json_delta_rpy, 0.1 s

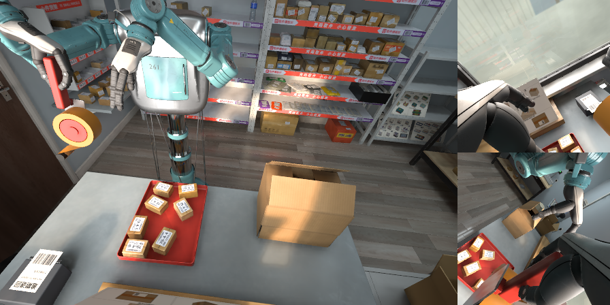R 521 -176 545, 19 -2 -98, 11 99 0, 17, tips 15 32 124, 21 63 125, 4 65 125. L 541 -2 532, 3 -26 -97, -100 0 -3, 96, tips 15 9 124, 21 -101 126, 4 -103 125. Base. Camera 1061 250 797, -75 5 -66, 1 100 6

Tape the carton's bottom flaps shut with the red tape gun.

{"right": {"grip": 0.02}, "base": {"forward": 4.2, "left": 19.7, "turn_left": -0.1}}
